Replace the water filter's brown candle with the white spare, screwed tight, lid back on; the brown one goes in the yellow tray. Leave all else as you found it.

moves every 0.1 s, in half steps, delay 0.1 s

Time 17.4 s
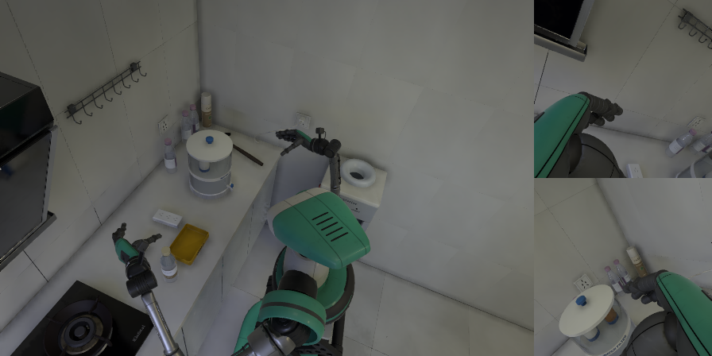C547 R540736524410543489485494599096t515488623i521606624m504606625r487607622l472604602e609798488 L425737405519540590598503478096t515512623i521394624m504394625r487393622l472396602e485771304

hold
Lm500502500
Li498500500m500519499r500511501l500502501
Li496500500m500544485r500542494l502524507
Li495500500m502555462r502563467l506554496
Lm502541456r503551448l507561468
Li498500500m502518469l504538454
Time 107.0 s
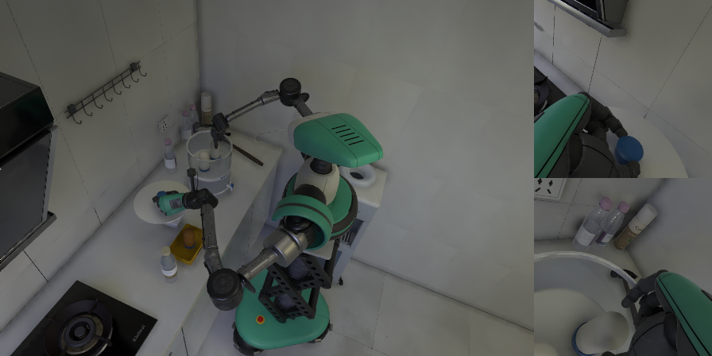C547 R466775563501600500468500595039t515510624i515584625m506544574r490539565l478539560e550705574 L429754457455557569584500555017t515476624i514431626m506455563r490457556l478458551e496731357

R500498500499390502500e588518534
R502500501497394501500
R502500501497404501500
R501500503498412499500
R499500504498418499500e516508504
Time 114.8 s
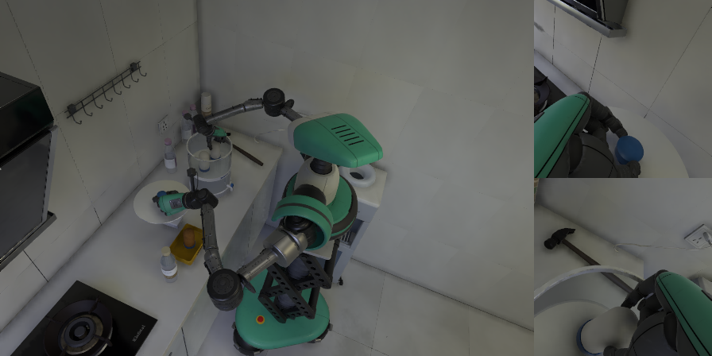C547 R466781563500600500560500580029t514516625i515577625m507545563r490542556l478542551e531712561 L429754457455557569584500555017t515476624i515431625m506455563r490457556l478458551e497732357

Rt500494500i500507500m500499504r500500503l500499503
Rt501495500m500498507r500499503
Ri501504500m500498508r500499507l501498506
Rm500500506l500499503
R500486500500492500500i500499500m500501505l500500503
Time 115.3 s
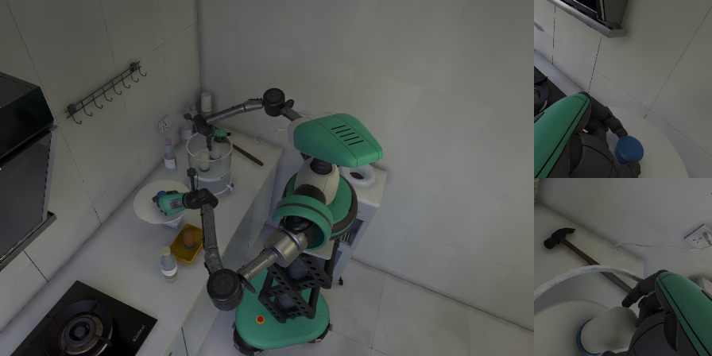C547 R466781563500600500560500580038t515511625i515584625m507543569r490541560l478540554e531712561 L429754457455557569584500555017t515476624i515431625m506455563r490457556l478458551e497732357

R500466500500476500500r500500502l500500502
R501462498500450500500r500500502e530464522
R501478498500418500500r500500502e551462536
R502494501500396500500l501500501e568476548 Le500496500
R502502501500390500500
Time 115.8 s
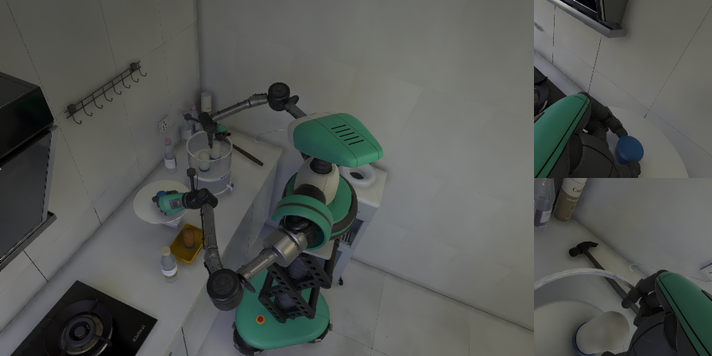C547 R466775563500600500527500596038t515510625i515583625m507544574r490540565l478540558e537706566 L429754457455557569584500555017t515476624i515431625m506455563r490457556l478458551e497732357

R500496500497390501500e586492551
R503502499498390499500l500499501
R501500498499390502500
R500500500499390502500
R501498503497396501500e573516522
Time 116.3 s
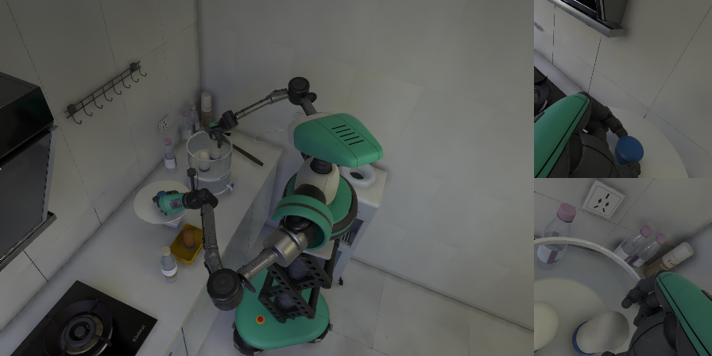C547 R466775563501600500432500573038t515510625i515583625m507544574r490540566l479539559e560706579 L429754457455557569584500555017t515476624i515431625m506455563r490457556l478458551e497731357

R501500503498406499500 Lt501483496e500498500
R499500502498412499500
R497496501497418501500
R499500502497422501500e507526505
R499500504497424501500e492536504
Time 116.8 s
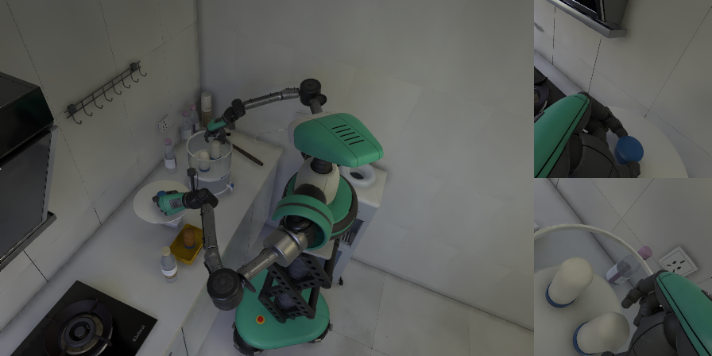C547 R466775563501600501400501494038t515510625i515583625m507544574r490540566l479539559e571709582 L429754457455557569584500555017t514476624i515431625m506455563r490457556l478458551e497731357

R501500504498418499500
R499498502500410500500e458538493 Le500498500
R500498500499402502500
R502502501498394499500
R498498499500390500500
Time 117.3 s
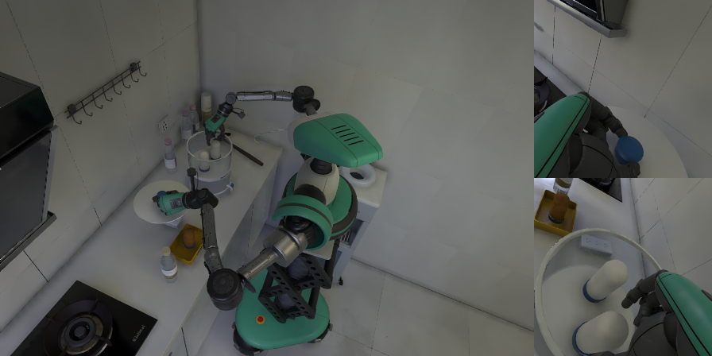C547 R467775563501600501434501425038t515510625i515583625m507544574r490540566l479539559e563718581 L429754458455557569584500555017t514476624i515431625m506455563r490457556l478458550e496731357

R499498497500388500500
R498500499500388500500e386500428
R500500500500388500500
R500496500501406498500
R503498499503432497500
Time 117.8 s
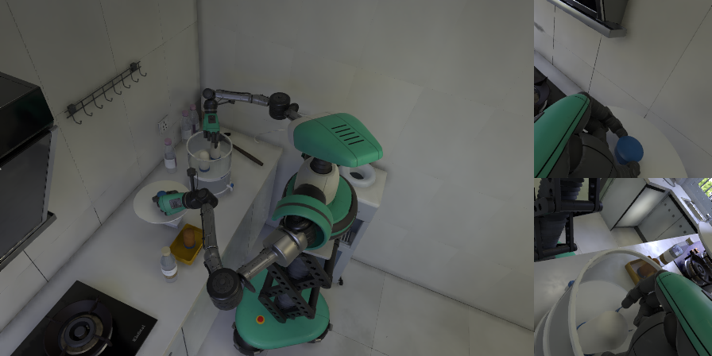C547 R466775563499600499530499404038t515510625i515583625m507544574r490540566l479539559e535721566 L429754458455557568584500555017t514476624i515431625m506455563r490457556l478458550e496731357

R502498501504448499500
R501500503503452499500e465490451
R499502502503454499500e464482448
R499512502502456501500
R499532502502460501500e479508465
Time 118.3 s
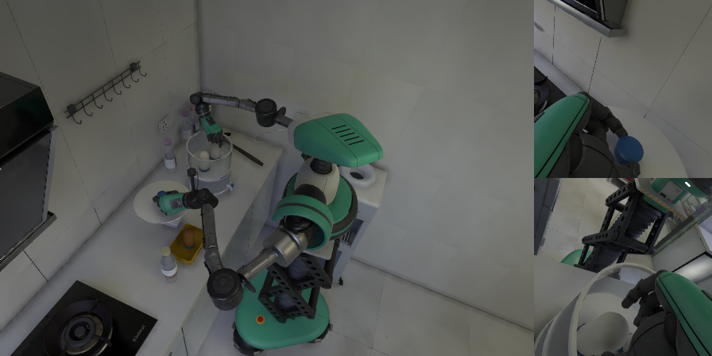C547 R466776563500600500574499432038t515510625i515583625m507544574r490540566l479539559e522720551 L430754458455557568584500555017t514476624i515431625m506455563r490457556l478458551e496731357

R502532501500474500500e484512475
R499512502500490500500
hold
hold
hold
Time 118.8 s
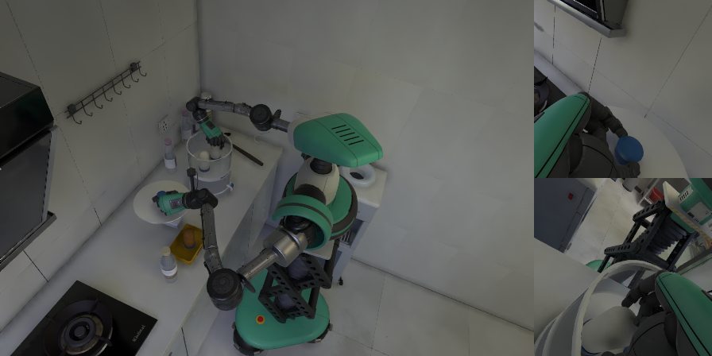C547 R466781563500600500586500448038t515510625i515583625m507544574r490540566l479539559e519722546 L429754457455557569584500555017t514476624i515431625m506455563r490457556l478458550e496731357

hold
Rt500504500i500495500
hold
Rt500504500i500495500
Rt500504500i500495500
Rt500504500i500495500
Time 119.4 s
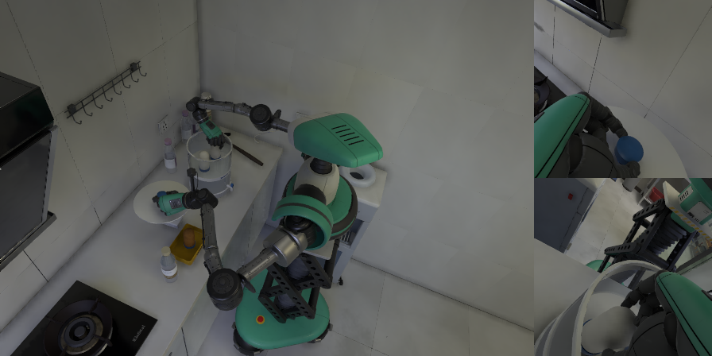C547 R466781563500600500586500448032t515513625i515578625m507544574r490540566l479539559e519722546 L429754457455557569584500555017t514476624i515431625m506455563r490457556l478458550e496731357

Rt500504500i501500500
Rt500504500i500501500
Rt500502500i500495500
Rt501509498i501487498m500500498r500500498l500500498
Rt501517497i502479496m500500497r500500497l501500497
R500500500502506501500t502519496i503478495m500500497
R500500500502520501500t502520496i503478495m500500497r500500497l501501497
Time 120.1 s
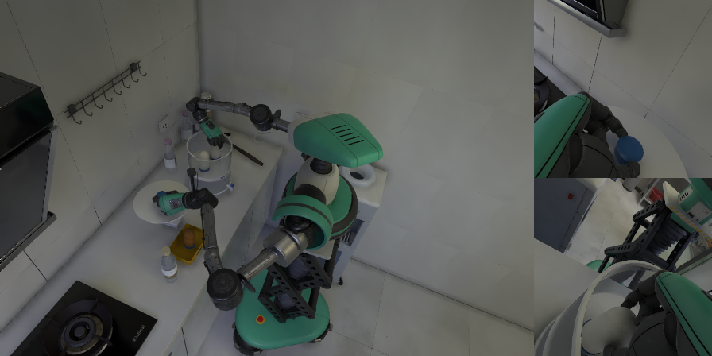C547 R466781563500600500586500448027t515518624i515576625m507544572r490540564l479539558e519722546 L429754457455557569584500555017t514476624i515431625m506455563r490457556l478458551e496731357

R500500500500544500500t502520496m500500497r500500497 Lt503482496
R501502503500578500500m500500497l501501498
R501502503500600500500m500500497r500500497l500500498
R502502501499610502500e599482609
R502500501499612502500m500500497r500501497l500500498
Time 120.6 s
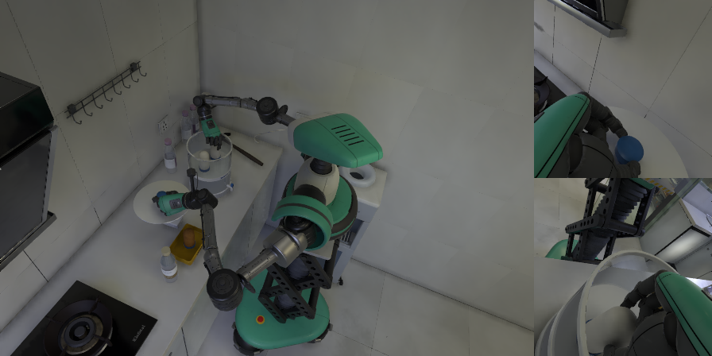C547 R466781563501600501548501412026t515518624i516575625m507544568r490540560l479540554e527719558 L429754457455557569584500555017t515476624i515431625m506455563r490457556l478458550e496731357

R502500501499612502500
R502500501499612502500m500500497l500501498
R502500501501612503500t503520496m500501498r499501498e607478552 Le500502500
R502500501499606502500
R503502499499596502500
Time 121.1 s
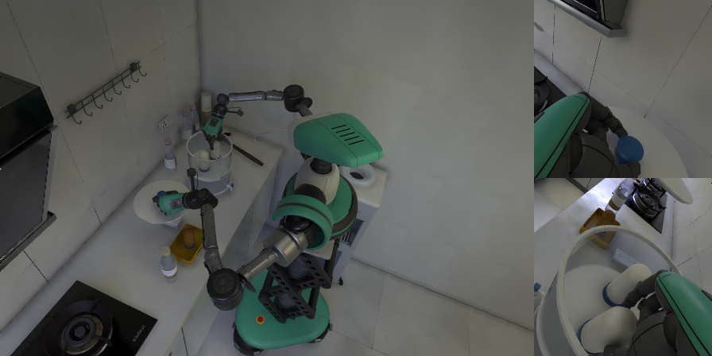C547 R466781563501600501458501409026t515518624i516575625m507544564r490541557l479540552e556714579 L429754457455557569584500555017t515476624i515431625m506455563r490457556l478458551e497731357

R503502499500588500500e552468510
R503502499502580501500
R503502499502572501500
R503502497500568500500e513488500
R503502497501568498500e508508503
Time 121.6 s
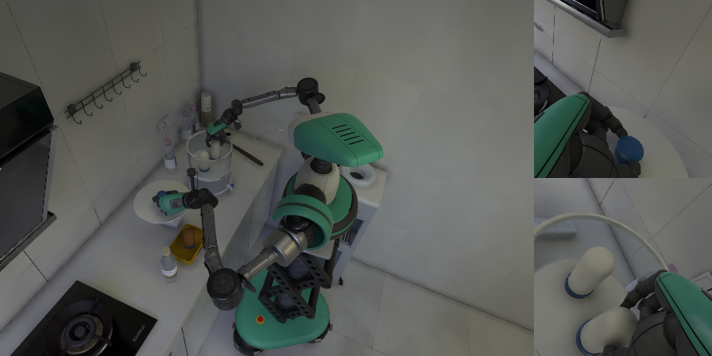C547 R466781563500600500405500470027t515518624i516575625m507545563r490542556l478541551e569706581 L429754458455557569584500555017t515476624i515431625m506455563r490457556l478458551e497731357

R503502499503574499500e499524504
R501500498503578499500e489524502
R503500499502586501500
R501500498503600499500
R501500498503608499500
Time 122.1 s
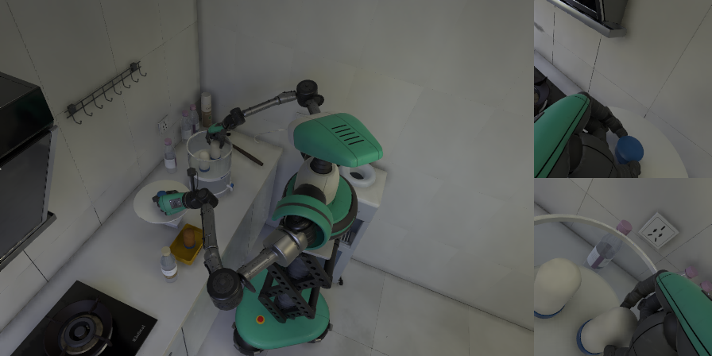C547 R466781563500600499410500544027t515518624i516575625m507545563r490542556l478541551e567710582 L429754458455557569584500555017t515476624i515431625m506455563r490457556l478458551e496731357

R501500498503612499500
R501500498503612499500t504520496r500501500l500501500
R501500498503612497500e408502449
R501500498501612496500e412500442
R498500499501612498500
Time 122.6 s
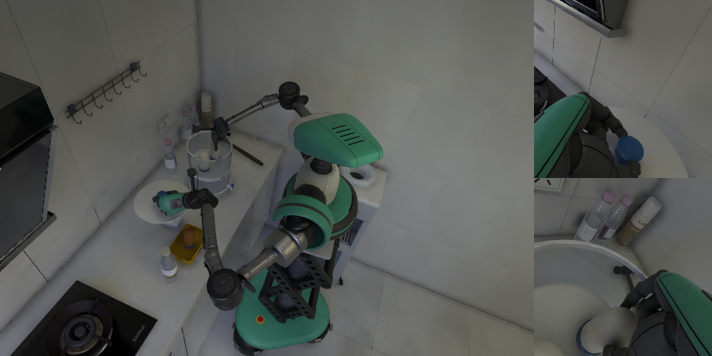C547 R467781563499600500490500600027t516518624i516575625m507545563r490542556l478542551e545710572 L429754457455557568584500555017t515476624i515431625m506455563r490457556l478458551e496731357

R498500499501594498500
R498500499501566498500e456512463
R500500500501538498500
R500500500501516498500
hold
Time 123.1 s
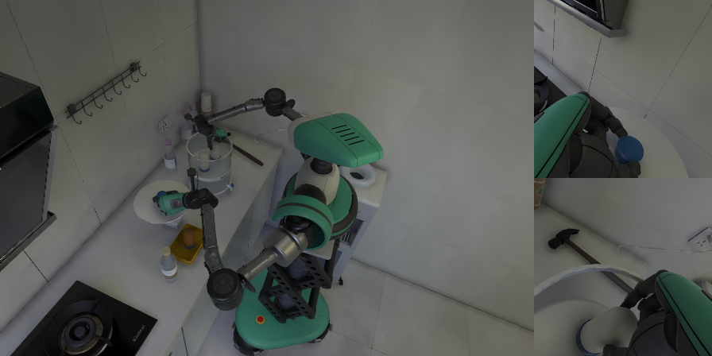C547 R467781563500600500559500581027t516518624i515575625m507545563r490543556l478542551e532712562 L430754457455557569584500555017t515476624i515431625m506455563r490457556l478458550e496731357

hold
Rt502516497i501484497
Rt500505499i500495499
Rt500499500i500501500 Lt501483496
Rt500499500i501501500
Rt501498500i501501500
Rt500498500i500502500
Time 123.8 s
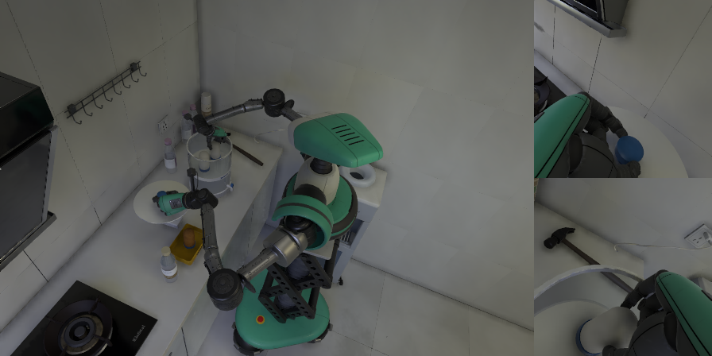C547 R466781563500600500560500580029t516516624i515577625m507545563r490543556l478542551e531713562 L429754457455557569584500555017t515476624i515431625m506455563r490457556l478458550e497731357

Rt500494500i500505500m500500502r500499501l500499501
Ri500506500m500499505r500499504l500500503
Ri500504500m500500506l501498505
Rm500500506r500499507l501499503
R501496498500498500500m500500506l501498505
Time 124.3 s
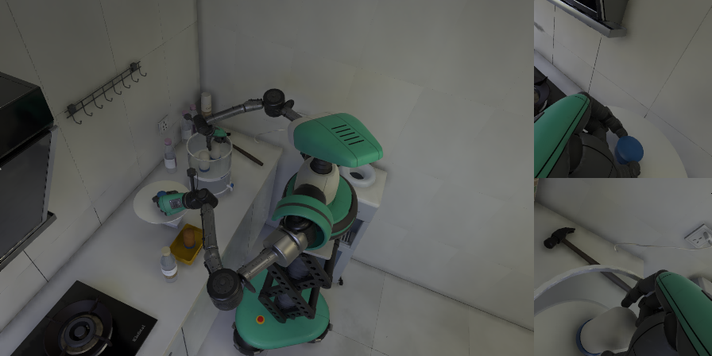C547 R466781563500600500560500580038t516510624i515583625m507544568r490541560l478540555e531713562 L429754457455557569584500555017t514476624i515431625m506455563r490457556l478458550e497731357

R500476500500484500500r500499505
R500460500500464500500t499500500r500500502
R502468501500434500500m500500501r500500501
R502488501500406500500l500500501
R502498501500392500500e573480550
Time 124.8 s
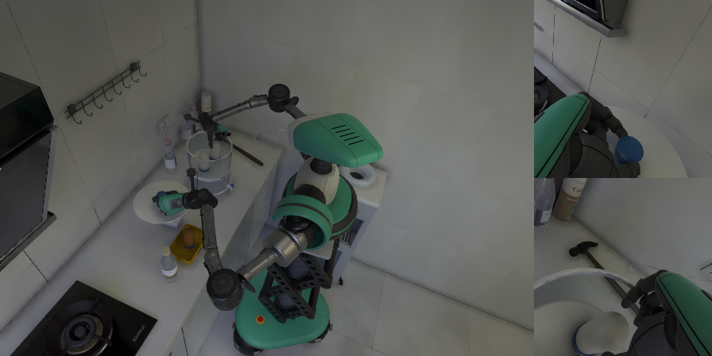C547 R466775563500600500527500596038t515510624i515583625m507544574r490540566l479539559e536709566 L429754457455557569584500555017t514476624i515431625m506455563r490457556l478458551e497731357

R503500499499390502500
R503500499498390499500
R502500501498390499500e594510545
R500500500499390502500
R500498500499392502500
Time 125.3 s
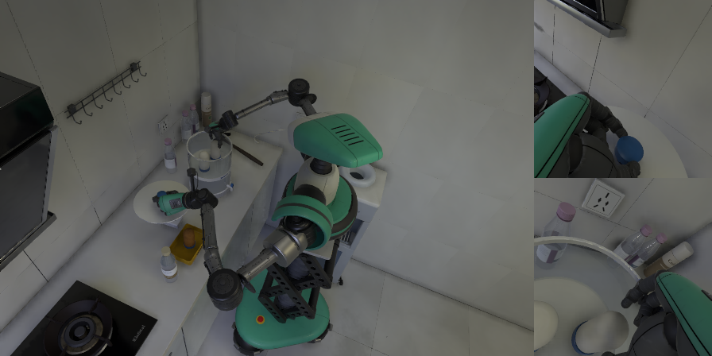C547 R466776563501600500432500573038t515510624i515583625m507544574r490540566l478539560e558707578 L429754457455557569584500555017t514476624i515431625m506455563r490457556l478458550e496731357

R502500501497400501500e564512517
R501500503498408499500
R499500502498416499500
R499498502497420501500
R499498504497422501500
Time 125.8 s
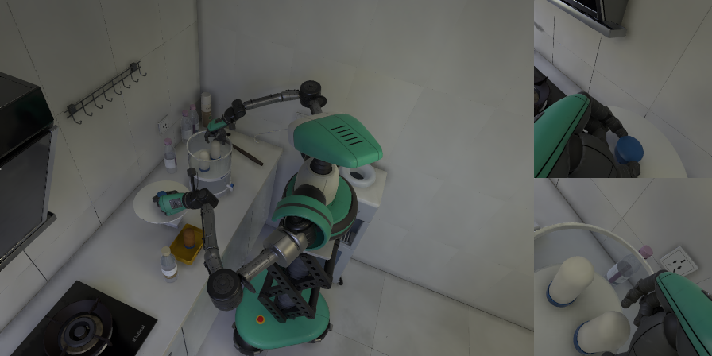C547 R467776563501600501400501502038t515510624i515583625m507544574r490540566l478539560e572711583 L429754457455557569584500555017t514476624i515431625m506455563r490457556l478458551e496732357

R499498504497418501500
R499500502498414499500e463532495 Le500498500
R500500500500410500500
R500500500500400500500
R498498499499392502500
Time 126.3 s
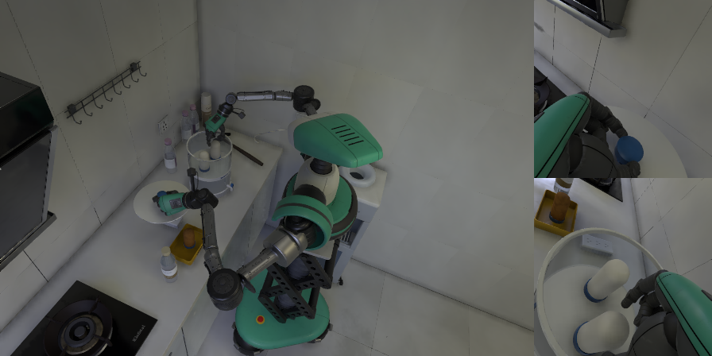C547 R467776563501600501434501425038t515510624i515583625m507544574r490540566l478539560e565717582 L429754458455557569584500555017t514476624i515431625m506455563r490457556l478458551e496731357

R499500497497388501500
R500500500500388500500e384506438
R500500500501388498500
R500498500503394499500e396494413
R503500499503418499500
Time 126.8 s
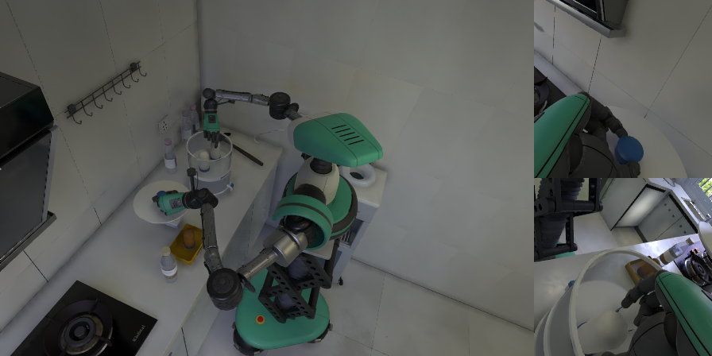C547 R466775563499600499520500402038t515510624i515583625m507544574r490540566l478539560e538720568 L429754458455557568584500555017t514476624i515431625m506455563r490457556l478458550e496731357

R502496501503440499500
R502498501503450499500
R501500503503450499500e463490450
R501512503503454499500e466488453
R499528502502458501500e474504461
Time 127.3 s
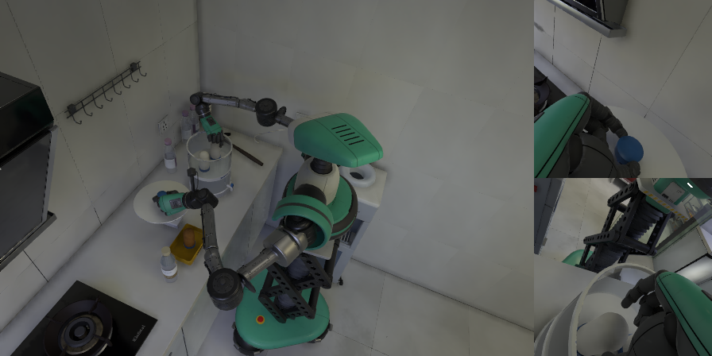C547 R467776563500600500575500434038t515510624i515583625m507544574r490540566l478539560e523720553 L430754458455557569584500555017t514476624i515431625m506455563r490457556l478458550e496731357

R500532500500468500500e483514470
R500518500e493514485
Re499508496
R501500503502500501500
R502498501 Lt503482495
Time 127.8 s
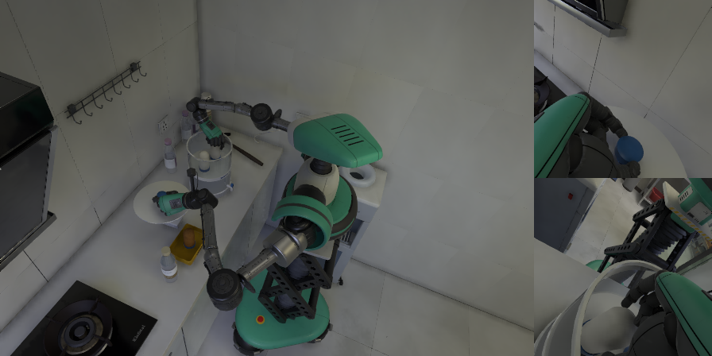C547 R466781563500600500586500448038t515510624i515583625m507544574r490540566l478539560e519722547 L429754458455557569584500555017t514476624i515431625m506455563r490457556l478458551e496731357

hold
hold
Rt500505500i499495500
hold
Ri500495500
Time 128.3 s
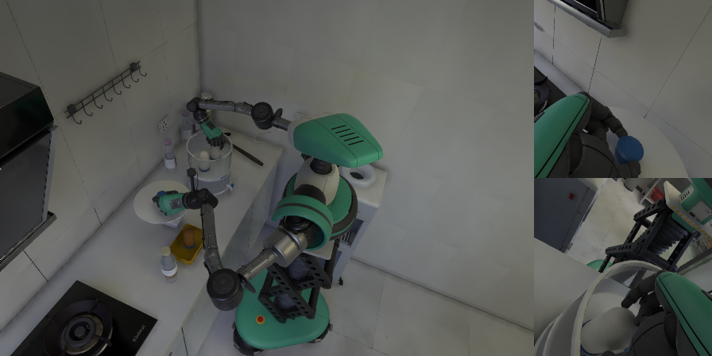C547 R466781563500600501586500449035t515512624i515581625m507544574r490540566l478539560e520721548 L429754457455557569584500555017t515476624i515431625m506455563r490457556l478458551e496731357

Rt500504500i500495500
Ri500495500
Rt500504500i500495500
Rt501500500i500499500
Rt501507499i501492499m500500499r500500499l501500499
Rt501515497i502485497m500500497r500500497l501500497
Rt501520496i502479495
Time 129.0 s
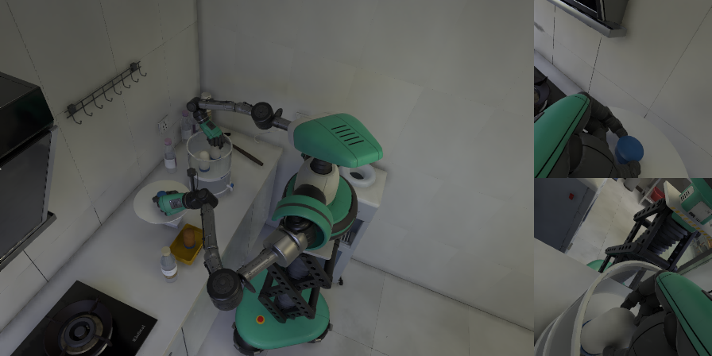C547 R466781563500600500586500449027t515517624i515575625m507544573r490540565l479539559e520721548 L429754457455557569584500555017t515476624i515431625m506455563r490457556l478458551e496731357

R500500500500508500500m500500497r500500497l501500497
R500500500500524500500t501520496i503479495m500500497r500500497l501501497
R500502500500550500500m500500497
R502502501500580500500m500500497r500500497l500500498
R502502501500598500500t502520496m500500497r500501497l500500498 Lt501483496
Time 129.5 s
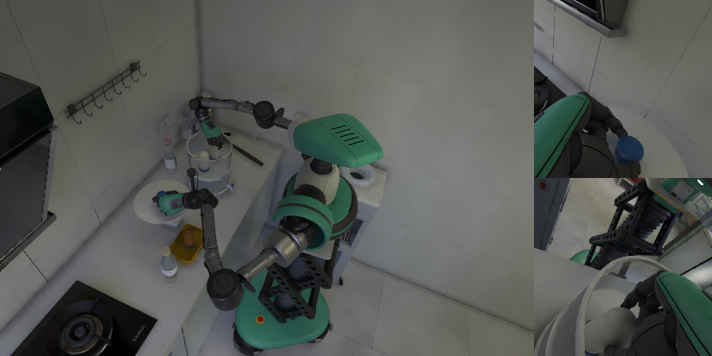C547 R466781563500600501574500433026t514518624i515574625m507544569r490540561l479540555e522721550 L429754457455557569584500555017t515476624i515431625m506455563r490457556l478458551e496731357

R502502501499604502500
R502500501499604502500m500500497r500501498l500501498
R503500499499606502500e603478578
R501500498500606500500t504520496m500501498r500501498l500501499
R503500499499606502500e601476550 Le500498500
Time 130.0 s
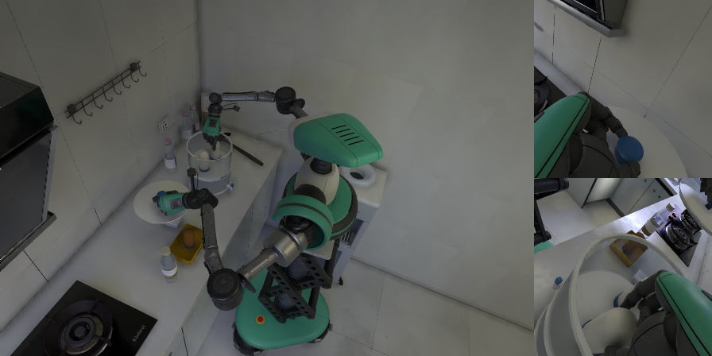C547 R466781563501600501481501402026t514518624i516574625m507544564r490541557l479540552e544716573 L429754458455557569584500555017t514476624i515431625m506455563r490457556l478458551e497731357

R503500499499602502500
R503502497499598502500m500500499r499501499l500501499
R501502496500592500500e557470512
R501502496500580500500
R501502496502568501500
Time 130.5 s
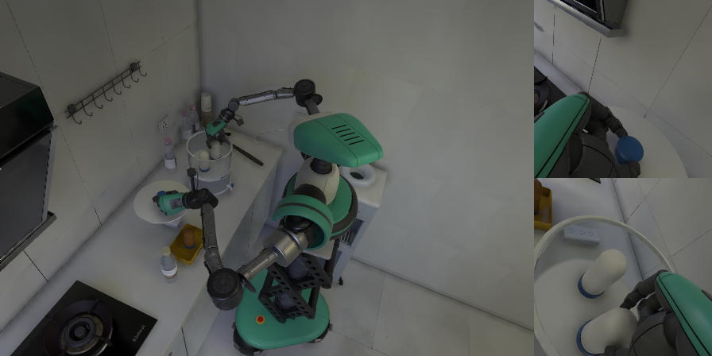C547 R466781563501600500411501454026t514518624i515574625m507545563r490543556l478542551e565709581 L429754458455557569584500555017t514476624i515431625m506455563r490457556l478458551e496731357

R501502496502564501500e510472497
R504502495500564500500e509486499
R504502495500564500500e506504502
R501502496503566499500t506520496e499520504
R501500496503578499500e484532503
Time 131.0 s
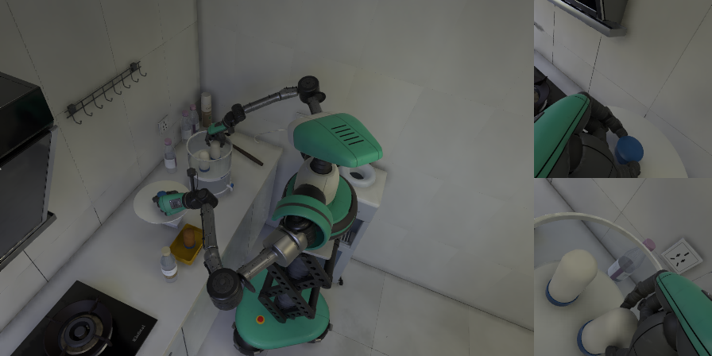C547 R466781563500600500401500511026t513518624i515574625m507545563r490543556l478542551e569705581 L429754458455557569584500555017t514476624i515431625m506455563r490457556l478458551e496731357

R501500498502594501500e463532497
R501500498502604501500
R499500496503604499500e417488470
R499500496503582499500
R499500496503556499500
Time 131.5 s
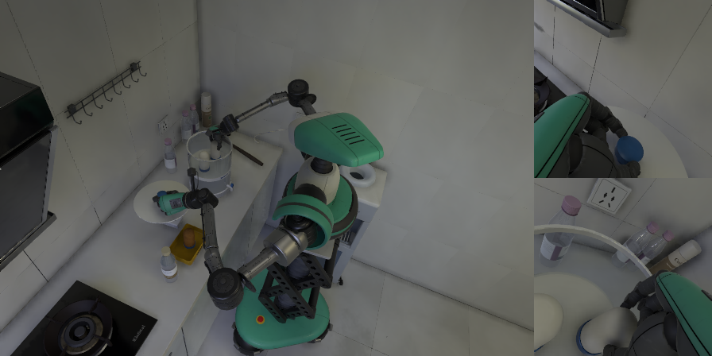C547 R466781563500600500444500583026t515518624i515574625m507545563r490543556l478542551e557709578 L430754458455557568584500555017t514476624i515431625m506455563r490457556l478458550e496731357

R499502496501530498500
R499502496500512500500
hold
hold
hold
R499502497501502498500t506531491i504469490m500500501r500500501l500500501
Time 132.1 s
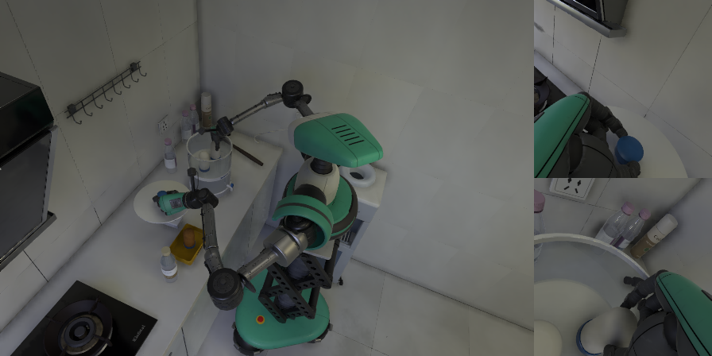C547 R466781563499600500462500592026t515518624i515574625m507545563r490543556l478542551e551709576 L430754458455557569584500555017t514476624i515431625m506455563r490457556l478458550e496731357

R499504497501514498500t506543484i506458482
R499508497501532498500t507544483i506458482
R499508497500550500500i506457481r500501499
R499508497500562500500m500500499l501500499e450504469
R498508499501566498500i507456481
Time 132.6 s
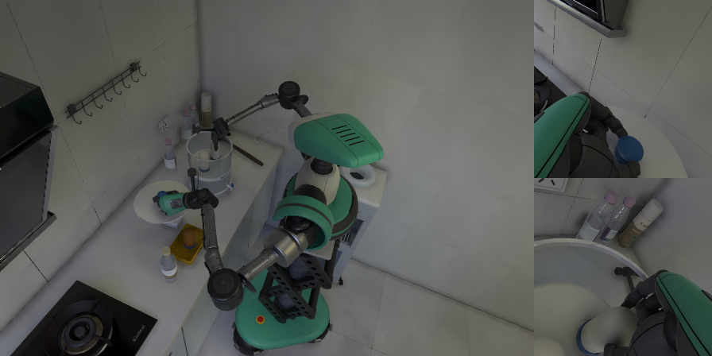C547 R466781563499600500483500599025t515520624i515575625m507545564r490543556l478542551e546709573 L430754457455557569584500555017t514476624i515431625m506455563r490457556l478458550e496731357

R498508499501566498500
R500508500501558498500
R500508500501544498500
R502508501499526497500
hold
